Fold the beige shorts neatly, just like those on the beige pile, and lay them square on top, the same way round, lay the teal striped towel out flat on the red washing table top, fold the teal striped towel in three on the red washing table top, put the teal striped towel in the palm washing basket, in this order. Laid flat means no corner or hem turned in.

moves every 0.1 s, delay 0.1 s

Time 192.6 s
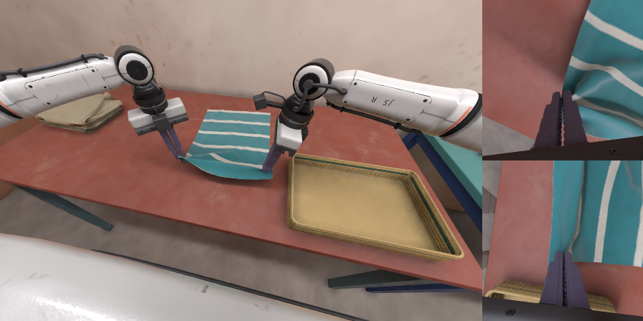C551 R520602321479598495520509598002e595536280 L451602335506600496588496547004e387538293 E512550

R496516478489498502500 L495515478489497495500
R496515478489498502500 L495515479489496495500
R496514479488497501500 L495515479489496496500
R496513481489498501500 L496513481490497496500
R497510486492499501500 L496509485492498497500
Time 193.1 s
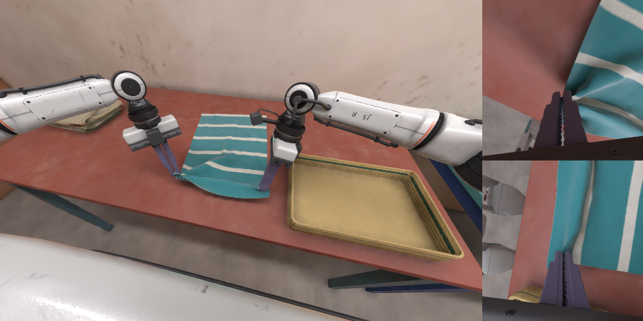C551 R518610309477593473515531594002e593543281 L448610323516596476585499553004e383542288 E512550

R499506491496499501500 L498505491495499498500
R499502496498499500500 L499502497
hold
R500500500500500500500
L500500500
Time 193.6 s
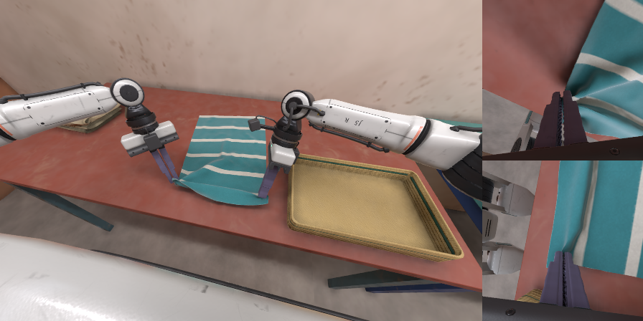C551 R517612306476591467514537592002e591546281 L447612320519594471584500554004e382543287 E512550

hold
hold
hold
R500501500 L500501497501500500500
R500502500 L499502494501499501500
R499503499501500500500 L498503490502499501500
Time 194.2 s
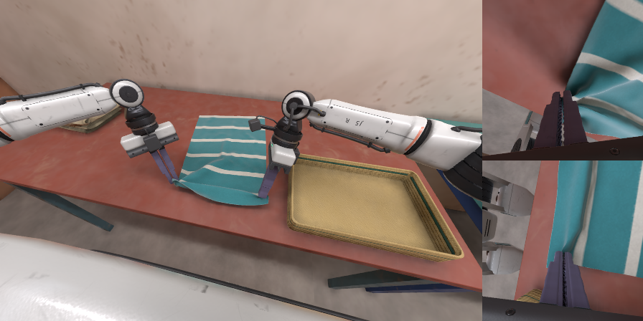C551 R517612306476591467514537592002e591546281 L447612319518594472584500555004e381543286 E512550

R499504499 L499503488503500502500
R500505499502501499500 L498504488503500502500
R500506499 L498506489503499502500
R499507497501500500500 L498508490503499502500
R499509496501500500500 L498509491
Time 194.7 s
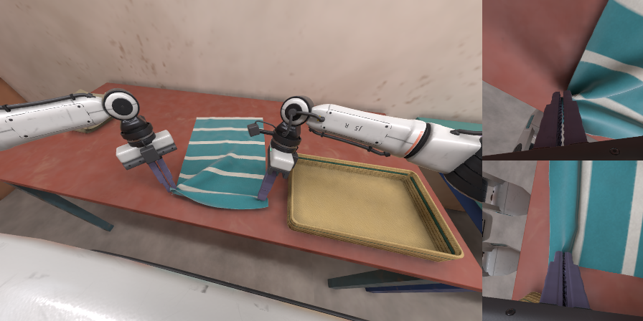C551 R517615305477592469515534593002e592547280 L446615313515596478583500556004e378543282 E512550

R499511496 L499511493501500501500
R499511496 L499512495
R499510496 L499510497
R500507497 L499507499
R500504499
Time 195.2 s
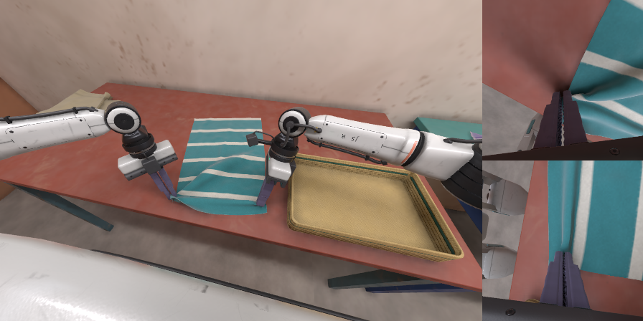C551 R516621303477593470515534593002e593550280 L446621310514597479583500556004e377544280 E512550

L500501500
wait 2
R500499500500500500540 L500500500500500500540
R500500500500500500540
R500500500500500500540
R500500500500500500534
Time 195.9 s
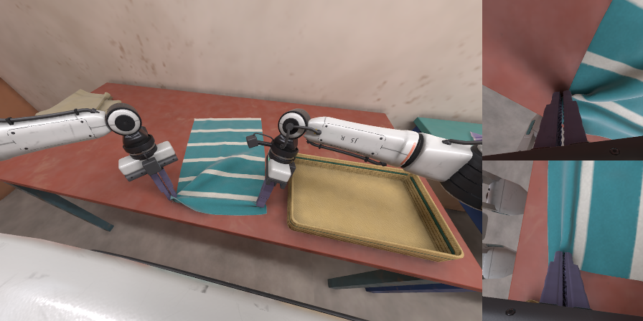C551 R516621303477593470515534593010e593550280 L446621310514597479583500556004e377544280 E512550

hold
hold
hold
hold
hold
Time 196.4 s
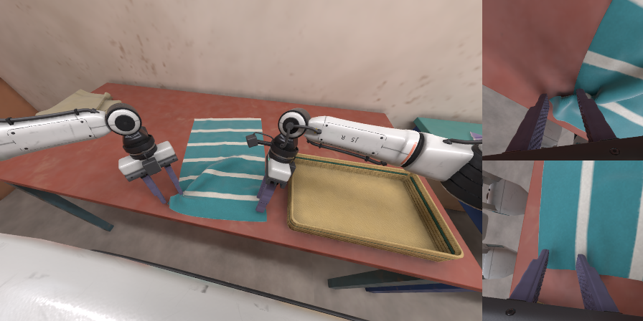C551 R516621303477593470515533593044e593550280 L446621310514597479583500556044e377544280 E512550

hold
R501496502 L500493500
R501489504 L499485500
R500479503 L498478501
R500474501 L497475501
R501477501502500499500 L496479500501504500500
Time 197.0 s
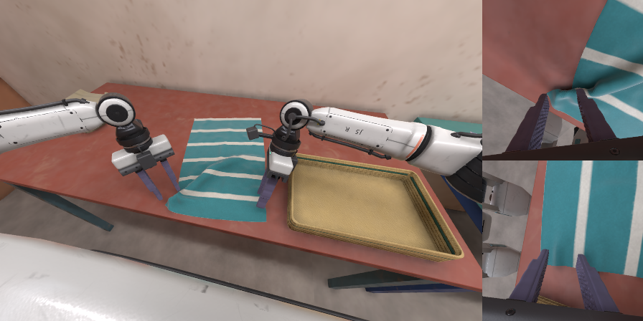C551 R516614304477593470515533593044e593547280 L445614310514597479583500556044e376543279 E512550

R502485500503500497500 L496486500502510500500e499492500
R503489500504501497500e501486501 L496490501503513501500
R505491500504501497500 L495492502504513501500
R506491499504500496500 L494492502504514500500
R507491498505500496500 L492491501504514500500
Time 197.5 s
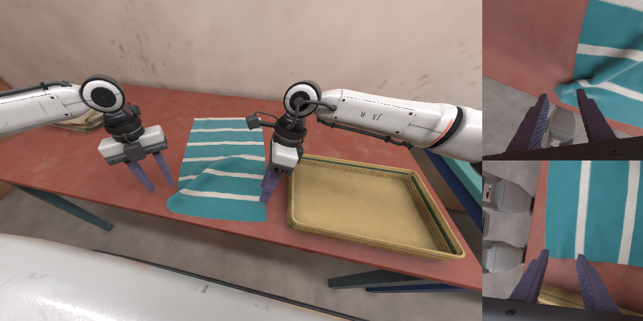C551 R518606304481596477517526595044e594540280 L442606311510598482593498538044e375539279 E512550

R509490498505501496500 L491492501504514501500
R510490498504501496500 L491491502504514501500
R510490497504500496500 L490491502504514501500
R511489496504500496500 L489491502504514501500
R512488496504500497500 L489491502504513501500
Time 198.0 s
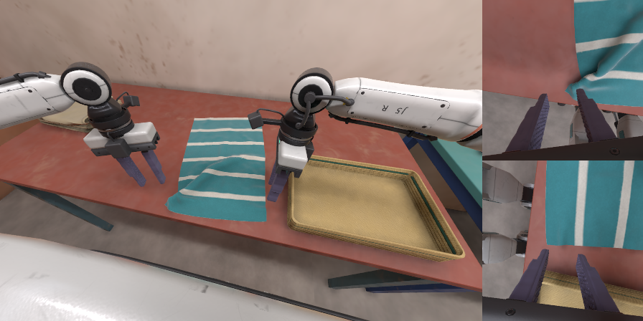C551 R523600302489598486520516597044e597534278 L437601312504599488599497511044e374538276 E512550

R513488496505500497500 L488490502504513501500
R513488496505501496500 L488490502504514500500
R513487495504501496500 L487490502504514500500
R514487495504500496500 L487490502504514501500
R514488495504500496500 L487490502503513501500
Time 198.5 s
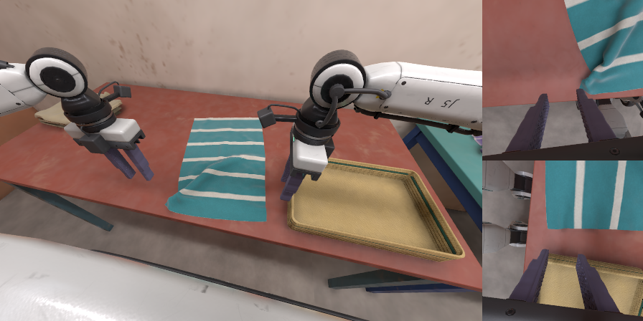C551 R531593300495600495521506598044e602528274 L430595313502600496599498484044e371537270 E512550

R512490496503500497500 L490491502503511501500
R508492497502500498500 L492494502502507501500
R504496498 L496497501501504501500
R501499499500500499500
hold
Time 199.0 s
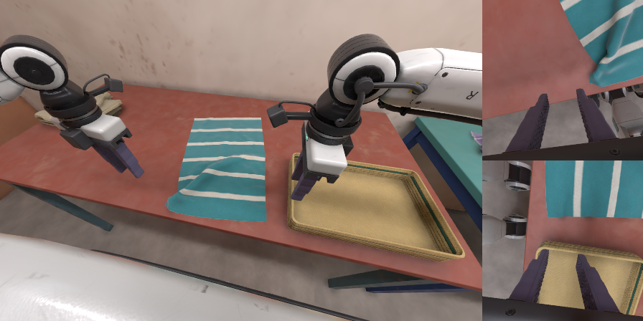C551 R535589298499600500522500598044e606524271 L426592314500600500595500469044e369536267 E512550

hold
R493501501500500501468 L502501504
R484503501500500503500 L505503508500499500500
R475504502501500504500 L508505512
R468505503501500505500 L510505516500499500500
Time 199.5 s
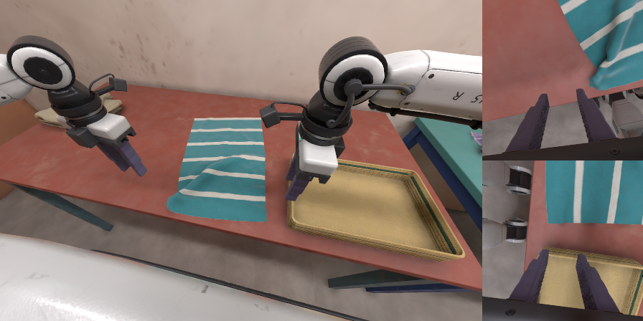C551 R532589299498600500522500598044e604524273 L427593315500600500595500470044e370536269 E512550

R465505503501500506500 L511505517500498500500
R466506503501499506500 L511506517
R466506503502499506500 L511506517501499499500e509499516
R465506502502500506500 L511506517501499499500e509499515
R466507502501500506500 L511506516501498500500e510500515
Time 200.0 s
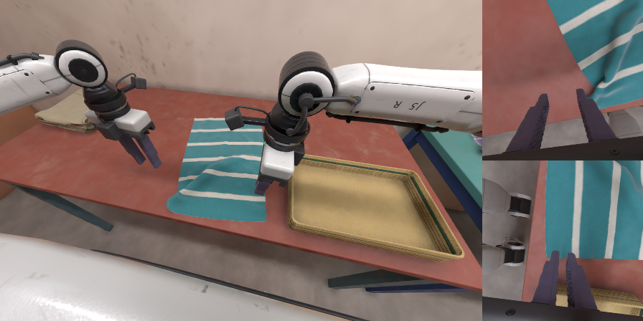C551 R511593300487599503521500598012e594528280 L434596325500600500596500472044e375537278 E512550

R466507503501500506500 L511507516e510501515
R466507503502500507500 L511507517500499500500
R466508502502499507500 L511508516500499500500
R466508503502499507500 L511509516501498500500
R466509503502500508500 L511509516501498500500
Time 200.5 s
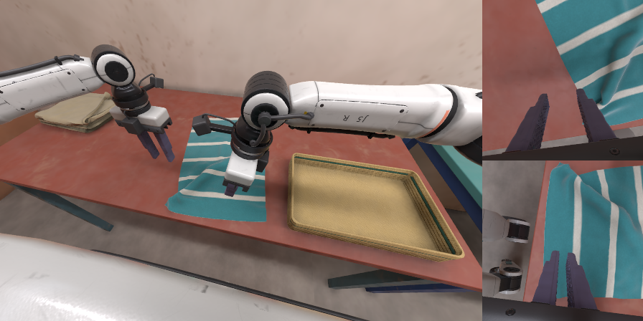C551 R492597302476597505520500598012e583532284 L440601334500600499597500475044e381538287 E512550

R466509502502500509500 L511509515500498500500
R467510502502499509500e487510504 L511511515500498500500
R468512502501499507500e485510503 L511512514501498500500
R468513501501500506500 L511513514
R468514501502500506500 L511513514501499499500
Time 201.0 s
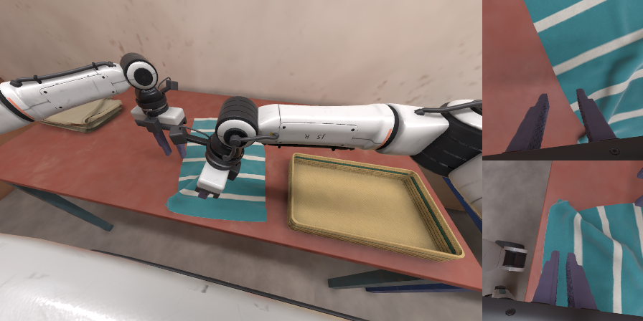C551 R473603303462592507519501598012e574539287 L446606343500600500598500479044e388540294 E512550

R470516501501499506500 L511514513
R471517502501499505500 L511515513500498500500
R472518502502500506500 L511517512
R473520501502500506500 L510519511501498500500
R476521500501500506500 L509519510
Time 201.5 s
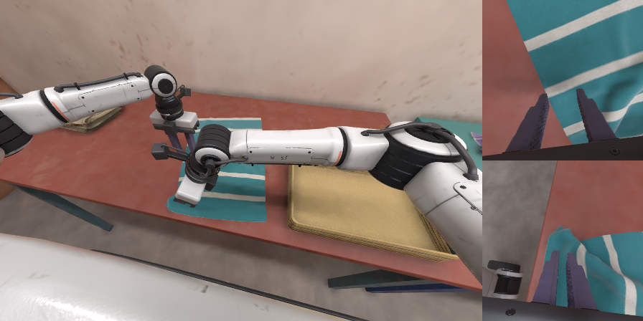C551 R457613304453588508518500598012e564547288 L453615350500600499598500481044e396544300 E512550

R481518500501500506500 L507516506500499500500
R488514500501500504500 L505512504500499500500
R495507500501500502500 L503507502
hold
hold
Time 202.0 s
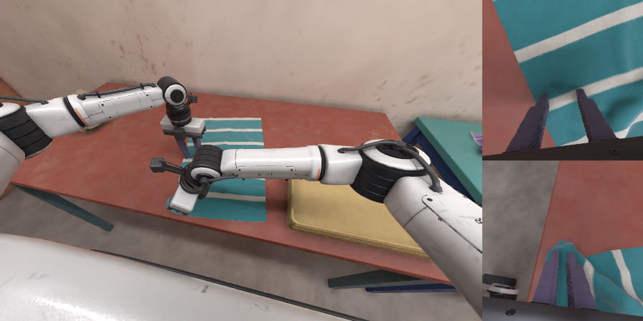C551 R449620304447584510518500598012e559555287 L455622353500600500599500483044e400547302 E512550

R500500500
hold
R500501500 L500500500
R500502500 L500501500
R500503500
R500503500 L500501500
R500503500 L500502500
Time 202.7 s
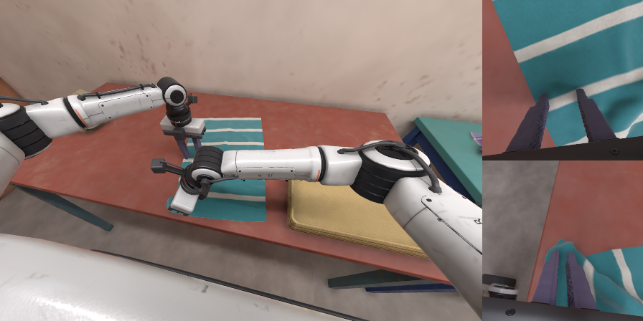C551 R449621304447584510518500598012e559555287 L455622353500600500599500483044e400547302 E512550

R500503500
R500503500
R500504500 L500501500
L500502500
hold
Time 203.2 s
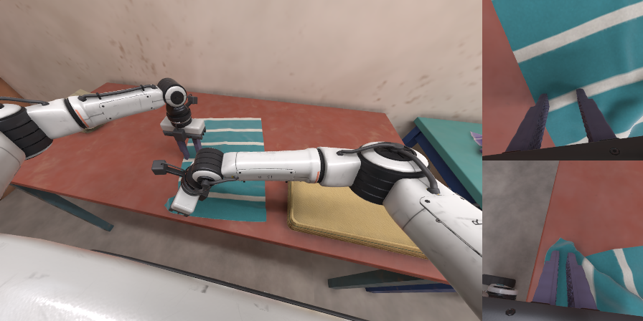C551 R449622304446584510518500598012e559556287 L455623353500600500599500483044e400548302 E512550

L500501500
R500503500 L500502500
L500503500
L500503500
hold
L500503500500500500497
L500503500500500500496
L500503500500500499509
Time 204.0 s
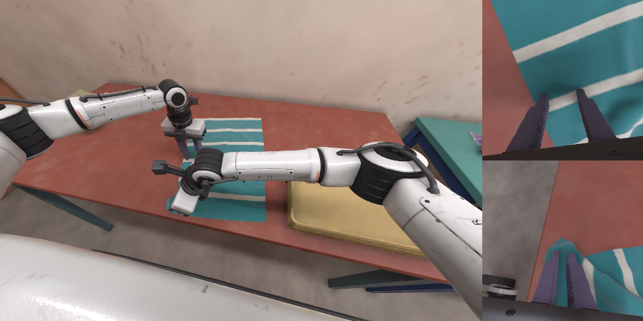C551 R449622304446584510518500598012e559556287 L455624353500600500599500483044e400548303 E512550

hold
hold
hold
hold
L499503502
L500503506499501500500
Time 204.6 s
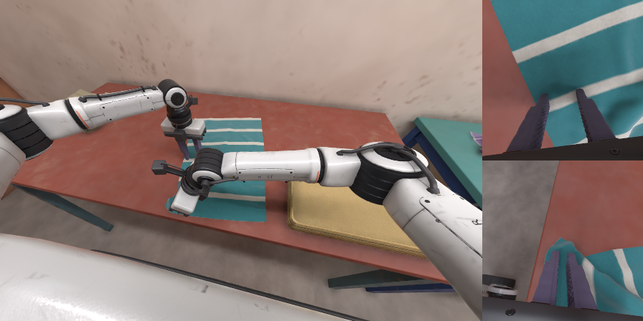C551 R449622304446584510518500598012e559556287 L456624353500600501599500483043e400548302 E512550

L501503509500502500500
L502503510500502500500
L501503510
L501503510500501499500
L501503510500502499500
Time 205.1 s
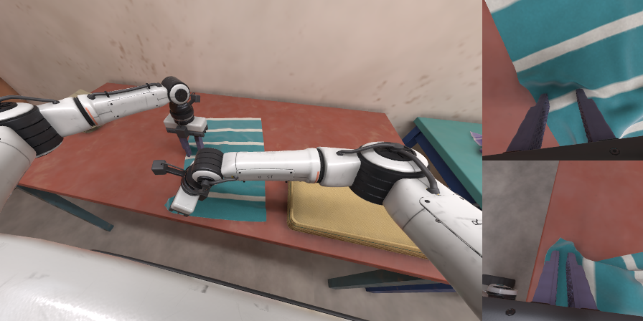C551 R449622304446584510518500598012e559556287 L456624357500600500598500481043e403548304 E512550

L501503510500502500500
R501504500 L502503510
L502503510500502500500
R500503500 L501503510
L501503510501502499500
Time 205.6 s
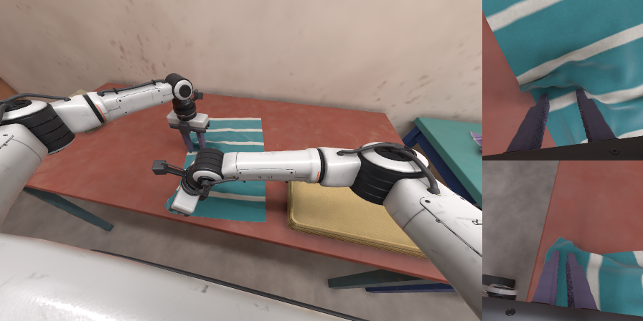C551 R449622304446584510518500598012e559556287 L457624362500600500597500478043e407548307 E512550

R500504500 L501503508
L501503505
L500503503500500500500
L500503501
hold
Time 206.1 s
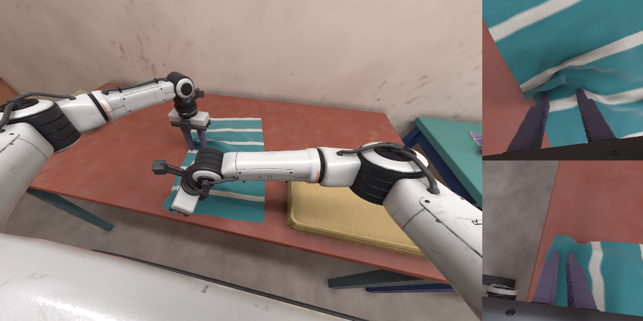C551 R449622304446584510518500598012e559556287 L458624365500600500597500476043e410549308 E512550

hold
L500495501501499499500
L500487503503499499500
L500477505505498499500
L500472506507497498500
L499476511510497498500
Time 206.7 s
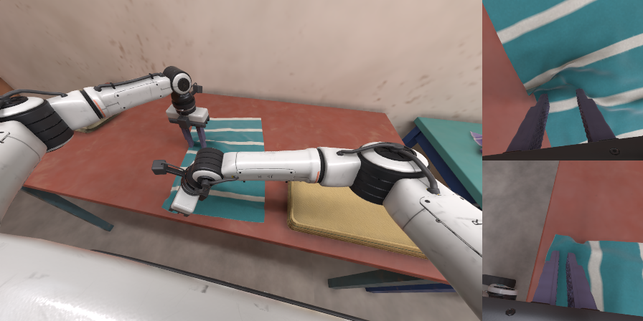C551 R449622304446584510518500598012e559556286 L458618366501600505598500478043e407546306 E512550

L498486517513497498500
L499494526514497497500
L498498532513498497500
L497500535512498498500
L498501537511498499500e506501503
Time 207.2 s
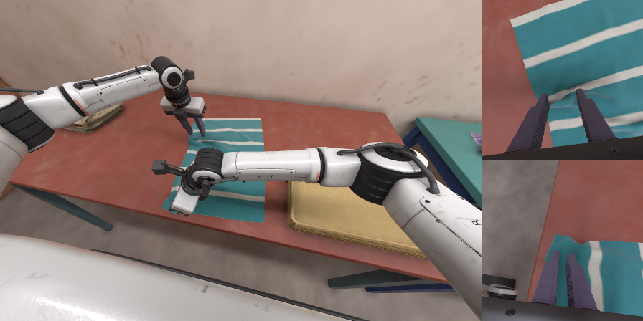C551 R449622304446584510518500598012e559556287 L457610377505596528599500483043e402545304 E512550

L498501537510498499500e508500504
L498500537511499499500
L497501537511499498500
L498500536512498498500
L498500532514497498500
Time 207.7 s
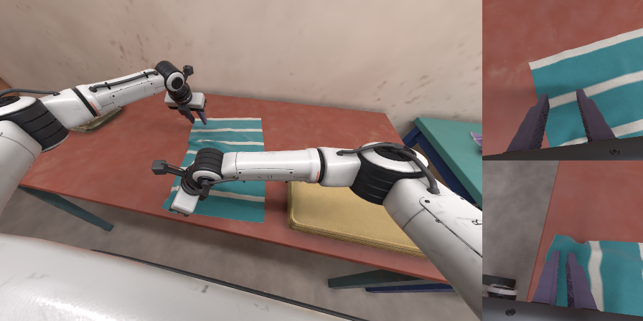C551 R449622304446584510518500598012e559556287 L456611397506588546599500486043e407547306 E512550

L499503526513498498500
L499514520509499499500
L500525514
L500525507
L500519502
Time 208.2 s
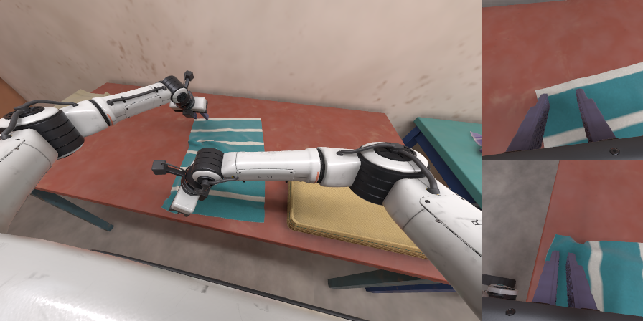C551 R449622304446584510518500598012e559556287 L455616411507579561599500489043e410553307 E512550

L499510501
hold
L500500500
hold
hold
L500501500
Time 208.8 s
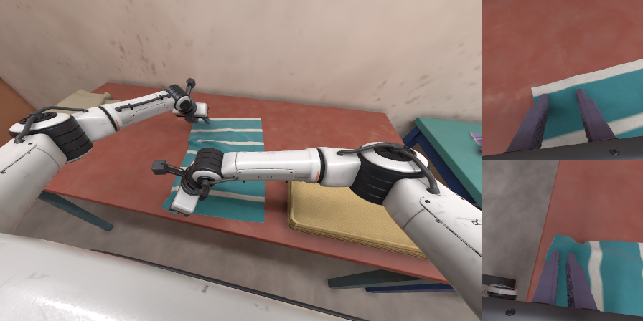C551 R449622304446584510518500598012e559556287 L455621411507579562599500489043e412555307 E512550

L500502500
hold
L500501501
L500501501
hold
L499502500
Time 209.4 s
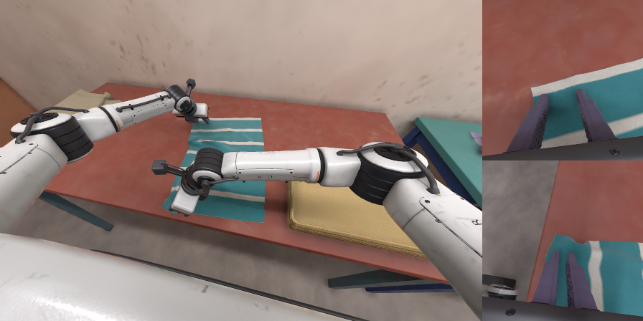C551 R449622304446584510518500598012e559556286 L455622411507579562599500489043e412555307 E512550

hold
hold
L500502500
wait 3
L500502502
L502502506499501500500
L504502509499502500500
L504502510500502500500
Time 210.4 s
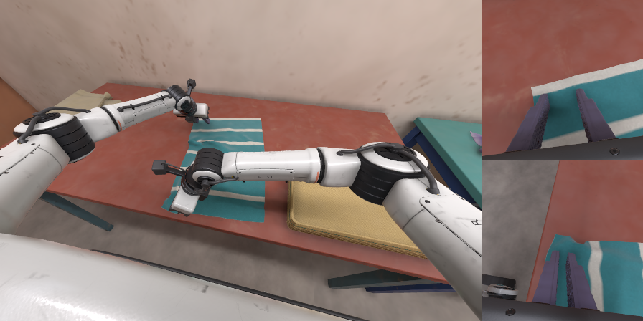C551 R449622304446584510518500598012e559556287 L456622412507579561599500489043e413555308 E512550

L504501509500502500500
L504501509500502500500
L504501510500502500500
L504501510500502500500
L504501510500502500500
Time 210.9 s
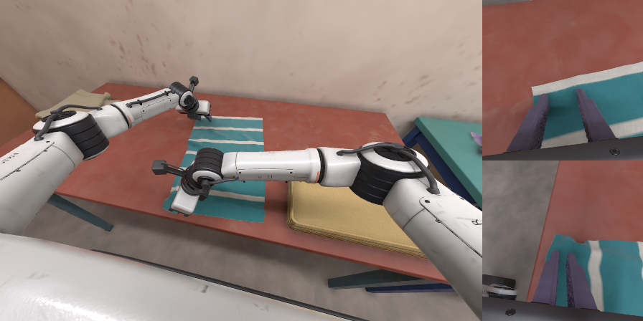C551 R449622304446584510518500598012e559556287 L458622417509579561599500485043e420556310 E512550

L504501510
L504501509501502500500
L504501509
L502501507500501500500
L501501504
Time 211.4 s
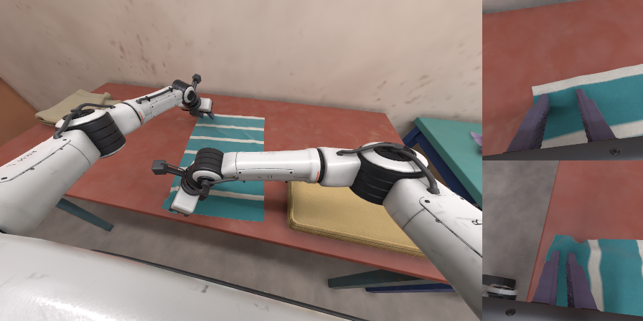C551 R449622304446584510518500598012e559556287 L460622422512579561598500481043e428556311 E512550

hold
hold
hold
R501494500500500500532 L500493500
R502484500 L500484499
R503475499500500499500 L499474497499502500500
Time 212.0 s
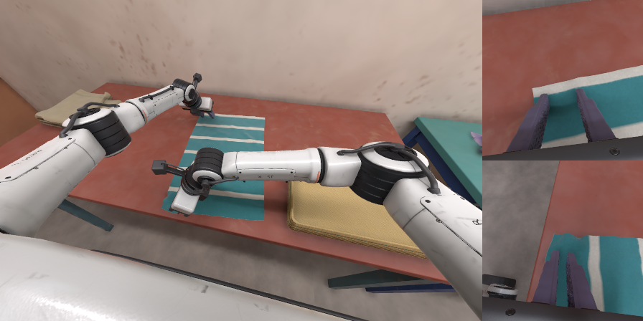C551 R450621304446584510518500598012e560555286 L461621423512579560598500481043e429555312 E512550

R505472499499500498500 L498470494498504501500
R508479499499499496500 L496477488495509503500
R512488498499499494500 L493486482492513504500
R516491498499500494500 L488490475491515505500
R520491498499500494500 L484489469492515505500
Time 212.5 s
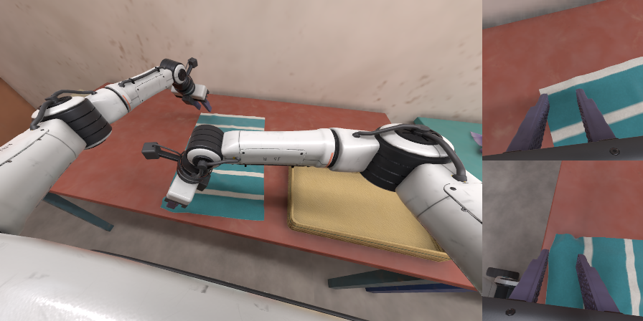C551 R453610303451587508517500599044e561547288 L458609418516583553595502469043e422549311 E512550

R523492497499499494500 L482489465492514504500
R525492497499499494500 L481490462492514504500e468489488
R525493497499500495500 L481491461492513504500e470490487
R525493497499500495500 L481492460492512504500
R526494498498500494500 L482492460492512504500
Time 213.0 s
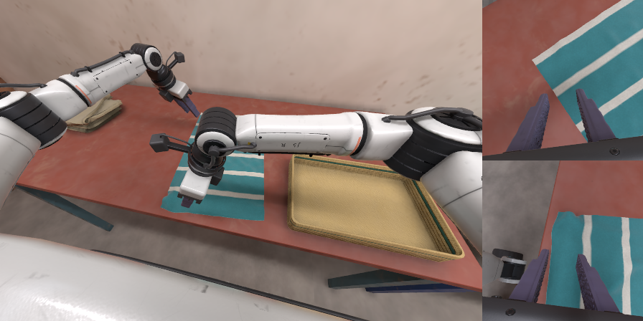C551 R466605302460591507517500599044e568541288 L449602398520591536583504444043e405544305 E512550

R526494498498499494500 L483492460493513504500
R526494497499499495500 L484494458492513505500
R527494497499500495500 L486495457492513505500
R528495497499500494500 L489495458493514505500
R527495497499500493500 L491497458494515505500e483494485
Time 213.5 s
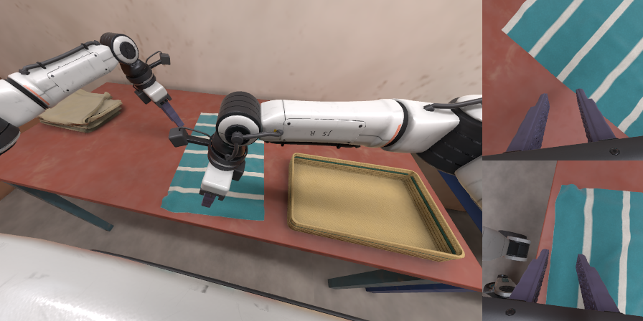C551 R481601300469595505516500599044e576536287 L439598376518597519566502425043e392542297 E512550

R527495497499500493500 L493498458495516504500e483495484
R528496497499500494500 L494498458497517504500e483497483
R529497497498500494500 L494499458498518505500e484497483
R529496498498500493500 L494498459498518505500
R529496498499499493500 L495499458497517504500
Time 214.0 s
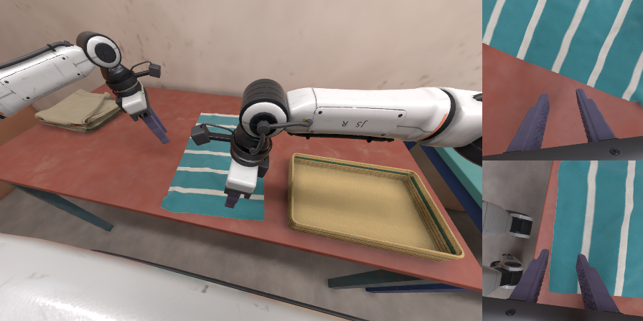C551 R497598298481598503516500599044e584532284 L435596352513599508539503408043e382540287 E512550

R530496497499500494500 L495499458498517504500
R531497497499500494500 L495499458498517505500
R530497497499500494500 L496499457498517505500
R530497498499500493500 L497500457498517504500
R530498498499500493500 L497500458498516504500
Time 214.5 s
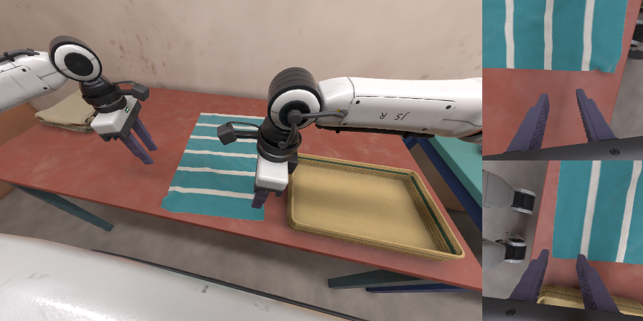C551 R513596297492600501516500599044e592528281 L432595329505600503506503400043e374539276 E512550

R524499498499500495500 L498500467498513503500
R517499498499500497500e508495495 L499500477498510503500
R509500499e504495497 L499500488
R503500500500500499500 L500500496499501500500
hold
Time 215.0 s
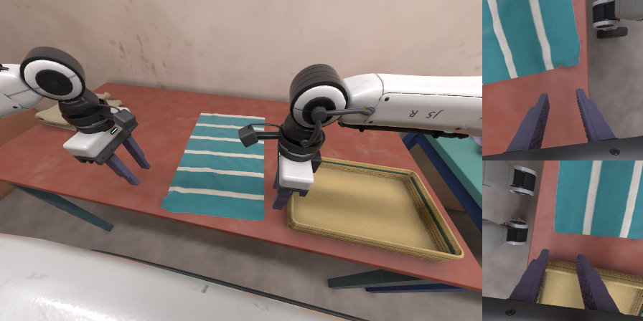C551 R525596296500600500516501599044e598526277 L431595313500600501485500401043e370538270 E512550

hold
hold
hold
L503505499500500500470
L507510497
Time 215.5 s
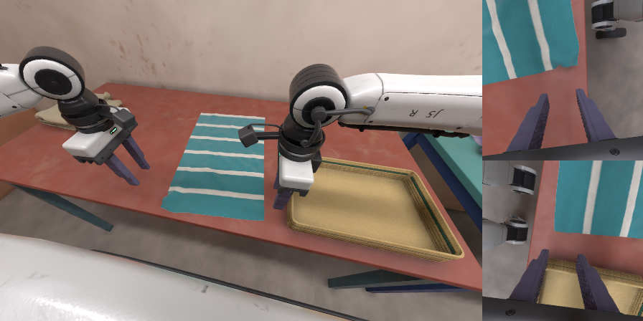C551 R525596296500600500516500599044e597526277 L431595313500600500485500401043e370538270 E512550

L511516494
L513520493
L514521493
L513522494
L512523495
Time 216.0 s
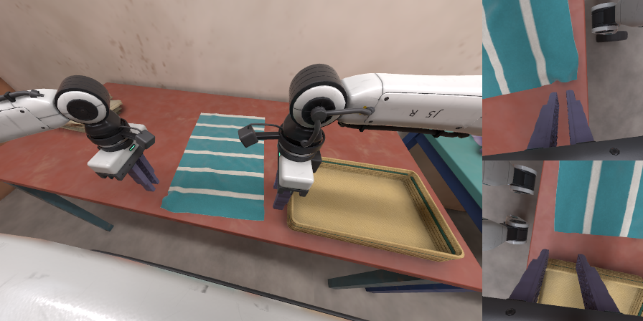C551 R525596296500600500516500599044e597526277 L438606310500600500485500401013e372540273 E512550

L511524497
L508525498
L506525499e503505505
L504520500e501502503
L502514500
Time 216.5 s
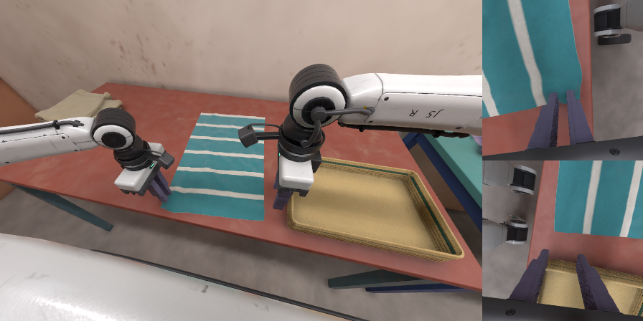C551 R525596296500600500516500599044e597526277 L442619308500600500485500401013e375544277 E512550

L501507499
hold
L500500500
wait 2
L500501500
hold
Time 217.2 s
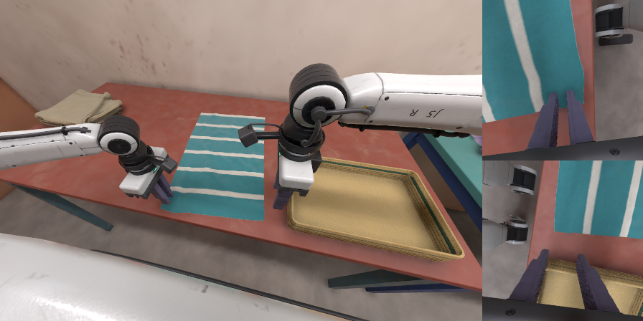C551 R525596296500600500516500599044e597526277 L443622308500600500485500401013e375545277 E512550

L500502500
L500502500
hold
L500501500
hold
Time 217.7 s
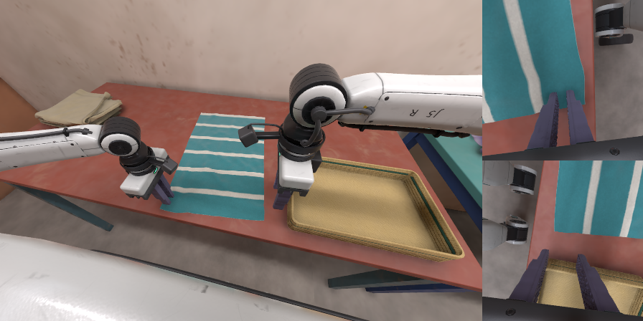C551 R525596296500600500516500599044e597526277 L443623308500600500485500401013e375545277 E512550

L500501500
hold
hold
L500501500
hold
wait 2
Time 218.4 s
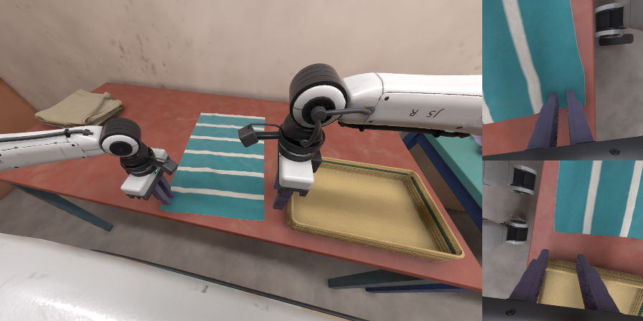C551 R525596296500600500516500599044e597526277 L443623308500600500485500401013e375545277 E512550

L500500500500501500521
hold
L500500500500500500500
hold
hold
hold
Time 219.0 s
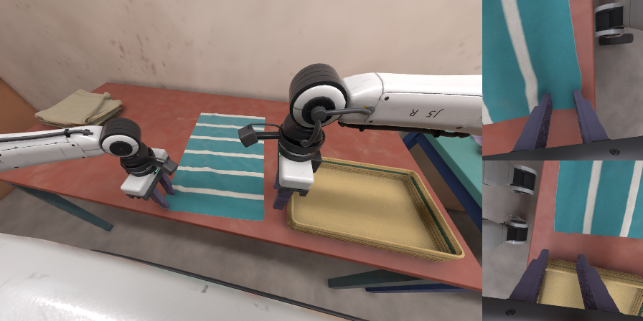C551 R525596296500600500516500599044e597526277 L443623308500600500484500401034e375545277 E512550

L500501500
hold
L500501500
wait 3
L500496500
L500491499
L500484499
L500480499
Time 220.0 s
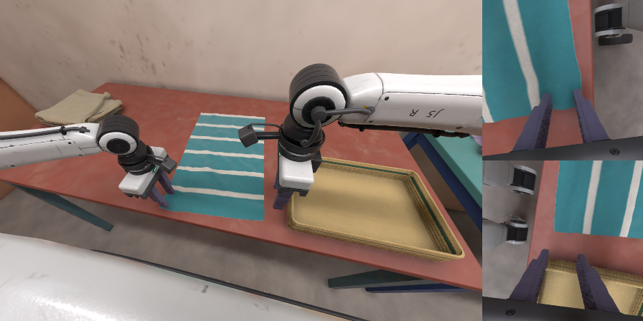C551 R525596296500600500516500599044e597526277 L443621308500600500484500401034e375545277 E512550

L500478499
L500478499
L500483499
L500488500
L499494500
